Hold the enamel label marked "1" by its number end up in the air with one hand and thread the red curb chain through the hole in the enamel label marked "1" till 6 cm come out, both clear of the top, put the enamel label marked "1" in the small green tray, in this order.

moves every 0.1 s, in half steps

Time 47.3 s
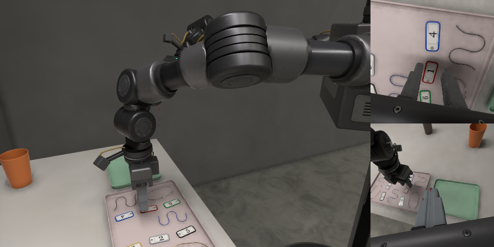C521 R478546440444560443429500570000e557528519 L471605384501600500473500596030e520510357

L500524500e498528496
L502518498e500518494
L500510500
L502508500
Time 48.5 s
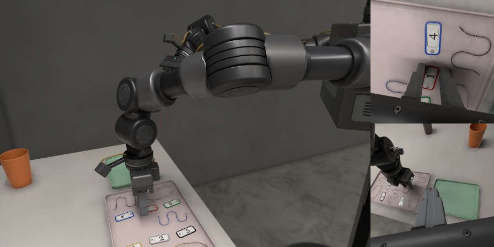C521 R478546440444560443429500570000e557528519 L471609384500600500473500596024e520514356

L500502500500500500497
hold
L500502500500500500497
hold
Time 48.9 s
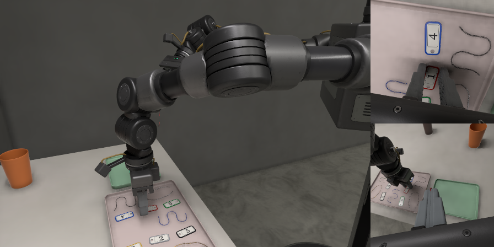C521 R478546440444560443429500570000e557528519 L471609384500600500473500596022e520514356

hold
hold
hold
L500500500498500510500
L500498500494500522500
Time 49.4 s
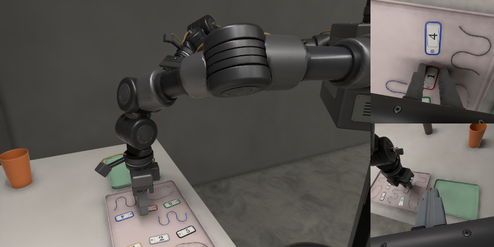C521 R478546440444560443429500570000e557528519 L471609384498600500473500596022e521514356

L502498498492500528500
L502496500492500526500
L500494500496500518500
L498492502
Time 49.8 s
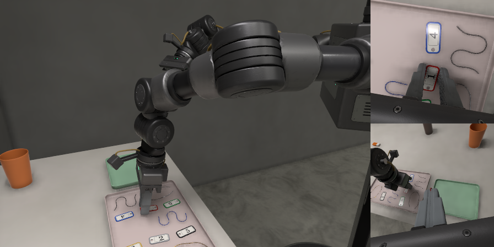C521 R478546440444560443429500570000e557528519 L471608384482598495473500596022e523513349

L498486502
L500478504500498498500
L502468510502492498500
L502462522506486496500
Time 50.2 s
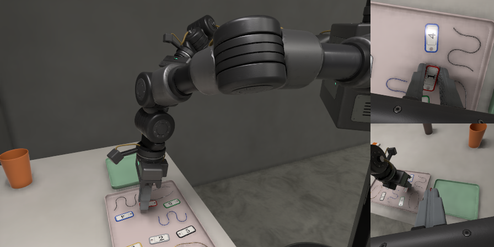C521 R478546440444560443429500570000e557528519 L471604385481598495471499596022e524511349

L502456540512476492500
L502456556516466486500
L504458574522456482500
L504460586524448480500
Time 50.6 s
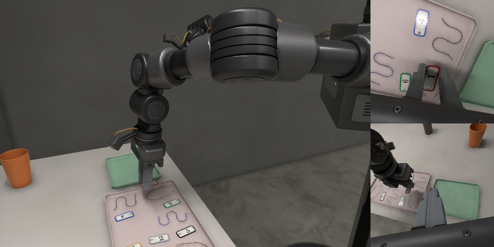C521 R478546440444560443429500570000e557528519 L471595395489599502450493587022e522508354

L504462592524444478500
L504462596524442476500e484488556
L504462596522444474500e486484558
L504462592520446474500e488488554
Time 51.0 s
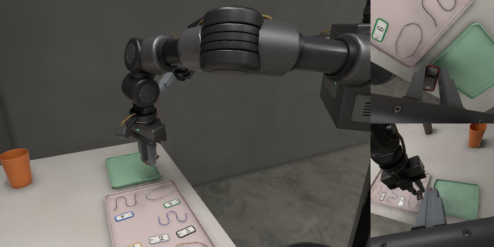C521 R478546440444560443429500570000e557528519 L472588413501599517420491560022e519506365

L506466586518454476500e490494548
L508474576514462480500e494492538
L508478564510474486500e496492530
L510484550506484492500
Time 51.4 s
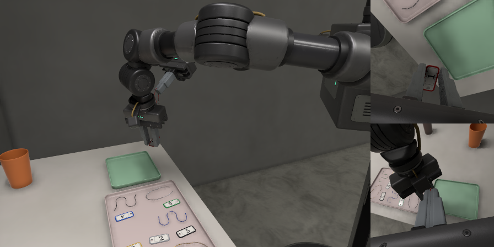C521 R478546440444560443429500570000e557528519 L473582428509596528406499535022e517505373

L510488536502492496500
L508494526
L504496516
L502498508
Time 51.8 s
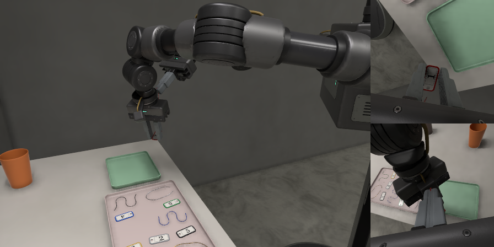C521 R478546440444560443429500570000e557528519 L475581434510595529405500532022e517505376

L502498502502500500500
hold
hold
hold
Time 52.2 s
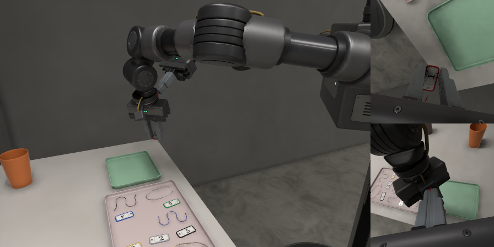C521 R478546440444560443429500570000e557528519 L475580435510595530405500532022e517505376

hold
hold
L500500500
hold
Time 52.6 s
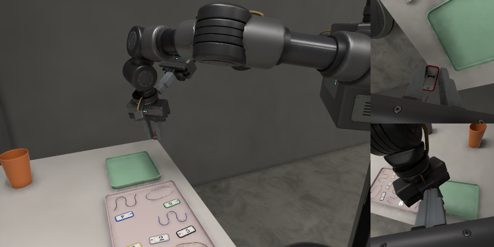C521 R478546440444560443429500570000e557528519 L475581435510595530405500532022e517505376

hold
L500496502
L498492502
L498492502
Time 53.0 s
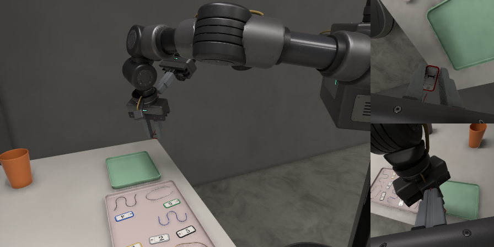C521 R478546440444560443429500570000e557528519 L475580435510595530405500532022e517504376

hold
hold
hold
hold
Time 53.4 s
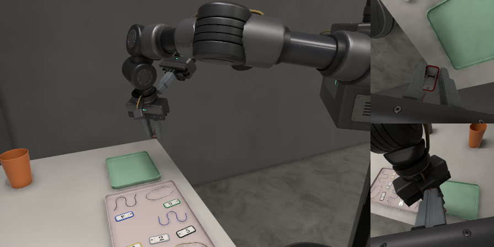C521 R478546440444560443429500570000e557528519 L475580435510595530405500532022e517504376

hold
hold
hold
hold
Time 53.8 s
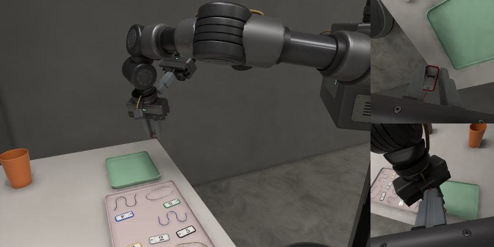C521 R478546440444560443429500570000e557528519 L475580435510595530405500532022e517504376

hold
hold
hold
hold
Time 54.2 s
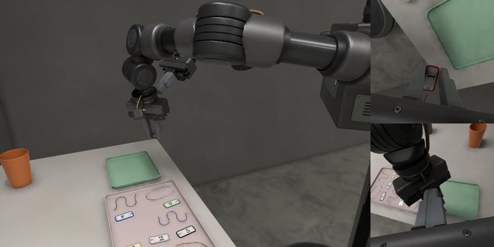C521 R478546440444560443429500570000e557528519 L475580435510595530405500532022e517504376

L502496500
L500492500
L500490500
L500490500
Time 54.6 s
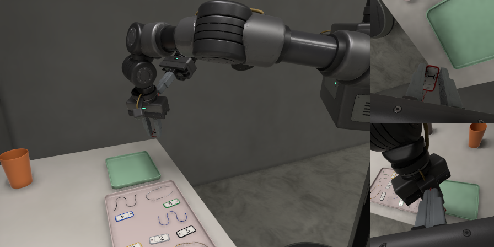C521 R478546440444560443429500570000e557528519 L475578435510595530405500532022e517504376

L502490500
L500492500
L500494500
L500494502
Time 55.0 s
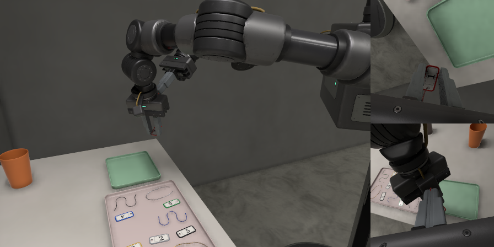C521 R478546440444560443429500570000e557528519 L475577435510595530405500532022e517503377

hold
L500496502
L500496500
hold
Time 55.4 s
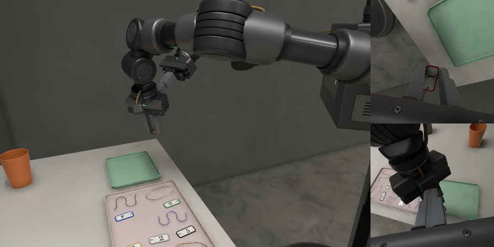C521 R478546440444560443429500570000e557528519 L475576435510595530405500532022e517502377

hold
hold
R502506500 L502500500
R502512500 L504500498
R500520500 L506500498
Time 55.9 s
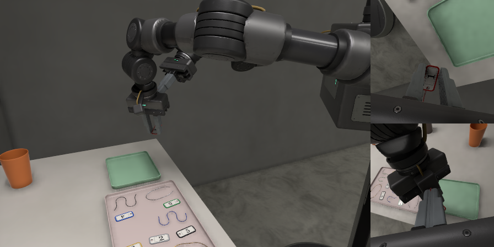C521 R478547440444560443429500570000e557529519 L475576435510595530405500532022e517502376

R500524500 L506500498
R500532500 L504500498
R500540502 L502500494
R500542502 L498500482
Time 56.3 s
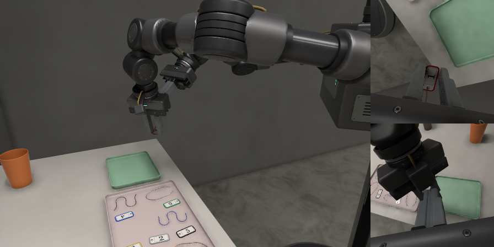C521 R478554440444560443429500570000e557533520 L476576434510595530405500532022e517502375

R500544502e506538502 L494500470
R502544500 L492500468
R500544498 L494500472e506488484
R500542500 L498498484e504484494
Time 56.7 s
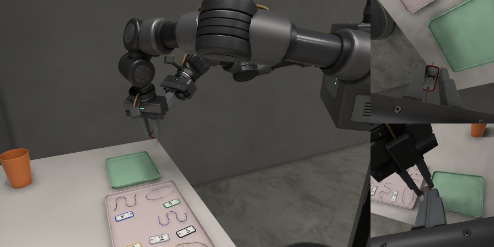C521 R478563440444560443429500570000e559540520 L474576428510595530405500532022e518502372

R500542502 L500498494e504486496
R502534502
R502526500
R500512500
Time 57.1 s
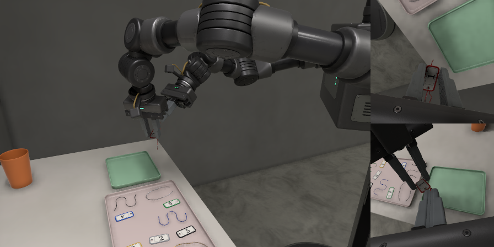C521 R478569440444560443429500570000e560545521 L474576428510595530405500532022e518500371

hold
hold
R502500500
hold
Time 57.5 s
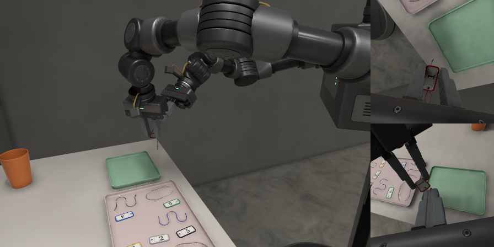C521 R478569440444560443429500570000e560545521 L474576428510595530405500532022e518500371

hold
hold
hold
hold
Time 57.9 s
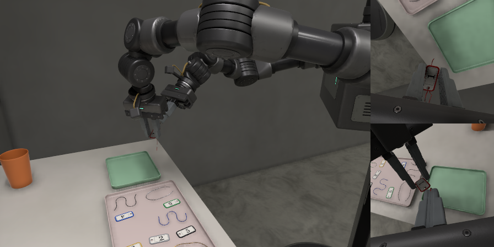C521 R478569440444560443429500570000e560545521 L474576428510595530405500532022e518500371

hold
hold
hold
hold
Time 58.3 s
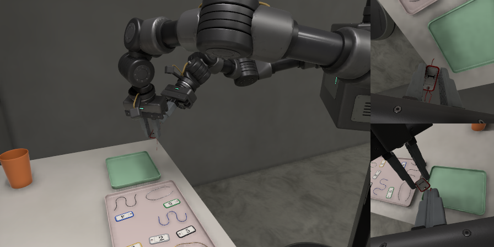C521 R478569440444560443429500570000e560545521 L474576428510595530405500532022e518500371

hold
hold
hold
hold
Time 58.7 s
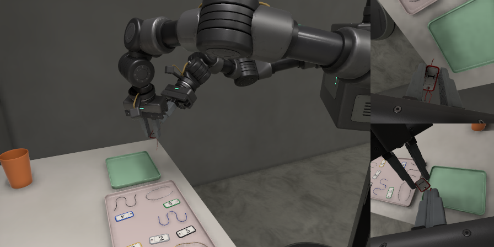C521 R478569440444560443429500570000e560545521 L474576428510595530405500532022e518500371

hold
hold
hold
hold
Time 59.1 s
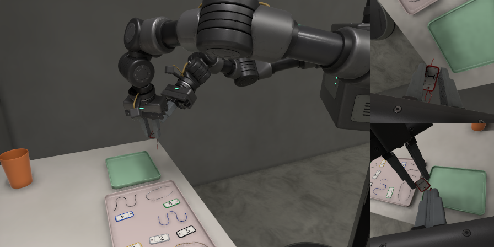C521 R478569440444560443429500570000e560545521 L474576428510595530405500532022e518500371

hold
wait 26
R500500500500500500516
hold
hold
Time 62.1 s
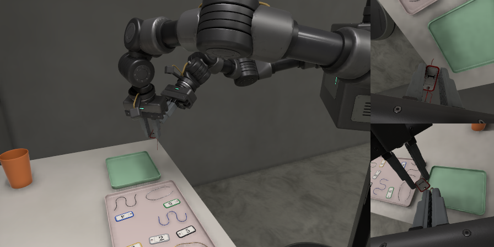C521 R478570440444560443429500570010e560545521 L474576428510595530405500532022e518500371

hold
R502498500
R506498504
R510500510
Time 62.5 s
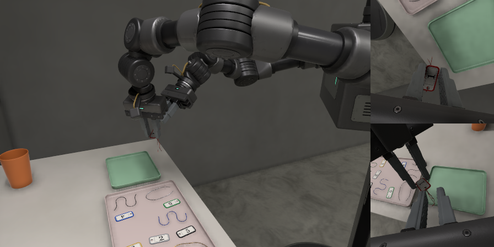C521 R478569440444560443429500570016e560545521 L474576428510595530405500532022e518500371

R516500518
R522500524
R524500526
R524500524
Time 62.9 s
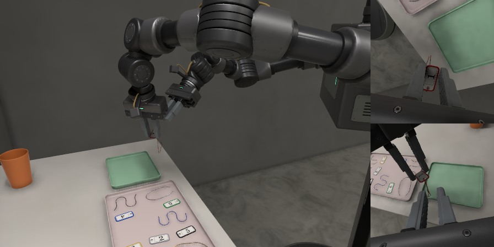C521 R482569444444560443429500570016e561548526 L474576428510595530405500532022e518500371

R520500518
R514500514
hold
hold
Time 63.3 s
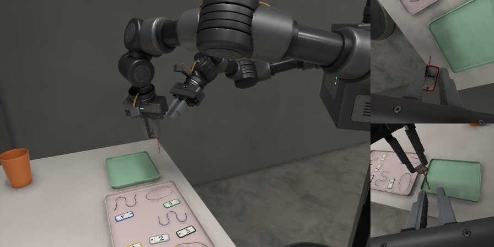C521 R485569447444560443429500570016e562550530 L474576428510595530405500532022e518500371

hold
hold
hold
hold
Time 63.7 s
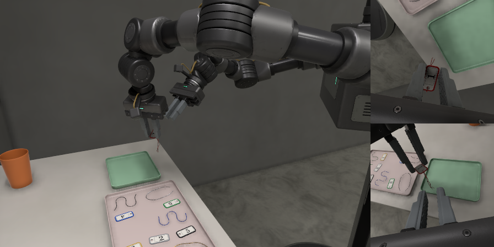C521 R485569447444560443429500570016e562549530 L474576428510595530405500532022e518500371

hold
hold
hold
hold
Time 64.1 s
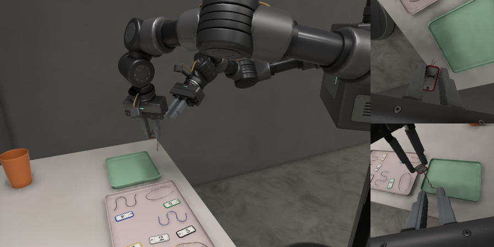C521 R485569447444560443429500570016e562549530 L474576428510595530405500532022e518500371

hold
hold
hold
hold
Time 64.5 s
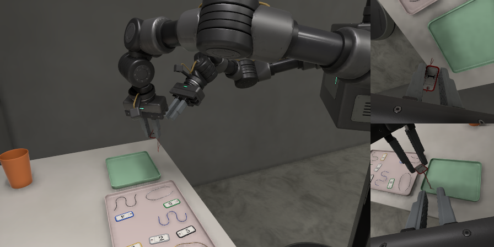C521 R485569447444560443429500570016e562549530 L474576428510595530405500532022e518500371

hold
hold
hold
R506498506 L494502502496496500500
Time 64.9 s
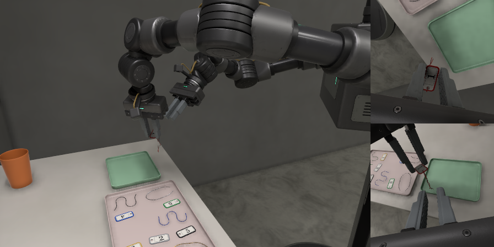C521 R485569447444560443429500570016e562549530 L474576428510595529405500532022e518500371

R512496512500500500540 L484506506492490500500
R522492522500500500540 L470512514486480502500
R530488532500500500540 L458518520480472502500
R540486540500500500540 L450526524474466502500
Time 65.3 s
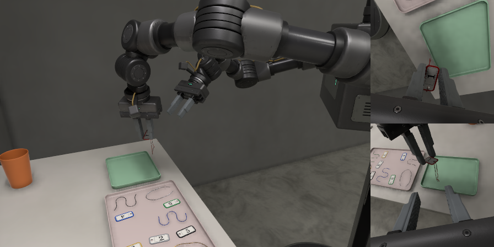C521 R490568452444560443429500570047e564550534 L468579430506598521402502517022e517501381

R544484546500500500540 L446532522472464500500
R542484544500500500540 L452540514474468502500
R536486538500500498540e514506534 L464544504480476504500
R528490526500500498536 L478552488486486504500
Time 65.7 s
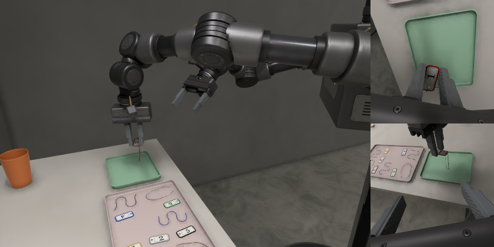C521 R497565460444560443429500570096e567552543 L459587433502600506400503497022e517508406

R518494514 L486556478490494504500
R508498504 L492558474494498502500
L496558474494498502500
L498554474
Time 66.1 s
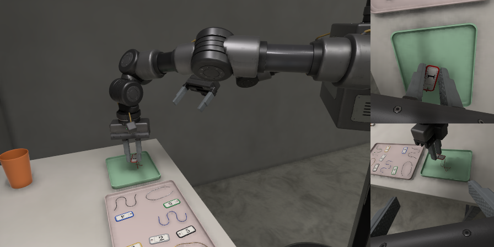C521 R499564461444560443429500570110e568552545 L458598428501600501400501495022e517516408

L498548478496500502500
L500540482496500502500
L498532486
L500524490
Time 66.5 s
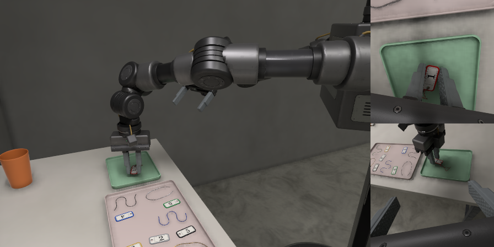C521 R499564461444561443429500570110e568552545 L458606424500600499400500495022e516521406

L500516494498500500500
L500510496
hold
hold
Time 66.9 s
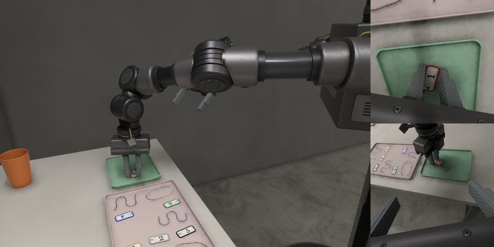C521 R499564461444561443429500570110e568552545 L458608423500600498400500495022e516523407

L500500500
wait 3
L502498500500500500510
hold
L500500500
hold
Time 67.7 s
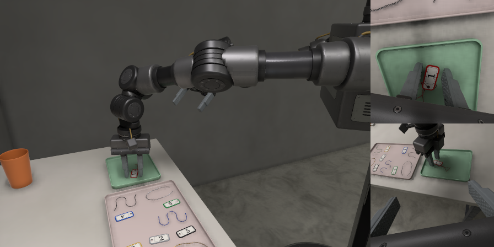C521 R499564461444561443429500570110e568552545 L458608423500600498400500495032e516523406

L500496500
L500488500
L502476498500500504540
L506458498502500510540
